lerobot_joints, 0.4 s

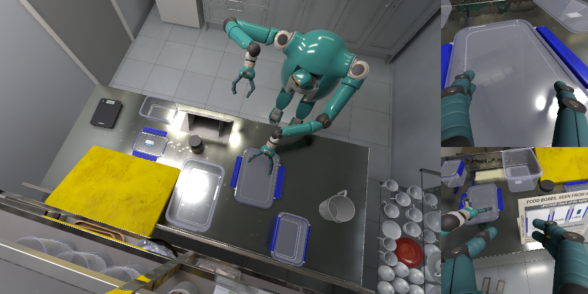R joints 64 93 -27 132 77 -72 143, 467 -274 1162, 73 13 -68, 17 -99 0, 59, tips 0 -39 145, 12 38 147, -12 38 147. L joints 65 10 -43 59 2 -61 143, 706 10 871, 80 0 -61, -4 -100 -5, 126, tips 0 77 145, 12 -74 147, -12 -75 146. Torso joints 479. Base. Camera 1138 38 2246, -29 -21 -93, -52 86 -4
{"right_j1.pos": 64.4, "right_j2.pos": 93.4, "right_j3.pos": -26.8, "right_j4.pos": 131.6, "right_j5.pos": 77.2, "right_j6.pos": -71.8, "right_j7.pos": 142.5, "right_grip.pos": 47, "right_thumb_x.pos": 0.0, "right_thumb_y.pos": -38.7, "right_thumb_z.pos": 145.3, "right_index_x.pos": 11.5, "right_index_y.pos": 38.1, "right_index_z.pos": 146.8, "right_middle_x.pos": -11.5, "right_middle_y.pos": 37.5, "right_middle_z.pos": 146.7, "left_j1.pos": 65.4, "left_j2.pos": 9.9, "left_j3.pos": -42.9, "left_j4.pos": 59.3, "left_j5.pos": 2.4, "left_j6.pos": -60.7, "left_j7.pos": 143.5, "left_grip.pos": 100, "left_thumb_x.pos": 0.0, "left_thumb_y.pos": 76.9, "left_thumb_z.pos": 144.6, "left_index_x.pos": 11.5, "left_index_y.pos": -74.1, "left_index_z.pos": 146.9, "left_middle_x.pos": -11.5, "left_middle_y.pos": -74.9, "left_middle_z.pos": 145.9, "t1.pos": 478.6, "forward.pos": 0.0, "left.pos": 0.0, "turn_left.pos": 0.0}

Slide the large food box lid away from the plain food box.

{"right_j1.pos": 64.6, "right_j2.pos": 93.4, "right_j3.pos": -26.8, "right_j4.pos": 131.6, "right_j5.pos": 77.2, "right_j6.pos": -72.0, "right_j7.pos": 142.6, "right_grip.pos": 47, "right_thumb_x.pos": 0.0, "right_thumb_y.pos": -38.4, "right_thumb_z.pos": 145.3, "right_index_x.pos": 11.5, "right_index_y.pos": 37.7, "right_index_z.pos": 146.8, "right_middle_x.pos": -11.5, "right_middle_y.pos": 37.4, "right_middle_z.pos": 146.7, "left_j1.pos": 61.1, "left_j2.pos": 13.8, "left_j3.pos": -42.7, "left_j4.pos": 68.8, "left_j5.pos": 3.0, "left_j6.pos": -64.0, "left_j7.pos": 141.5, "left_grip.pos": 99, "left_thumb_x.pos": 0.0, "left_thumb_y.pos": 70.8, "left_thumb_z.pos": 147.6, "left_index_x.pos": 11.5, "left_index_y.pos": -73.6, "left_index_z.pos": 147.1, "left_middle_x.pos": -11.5, "left_middle_y.pos": -68.9, "left_middle_z.pos": 149.2, "t1.pos": 478.3, "forward.pos": 0.1, "left.pos": 0.0, "turn_left.pos": 0.0}
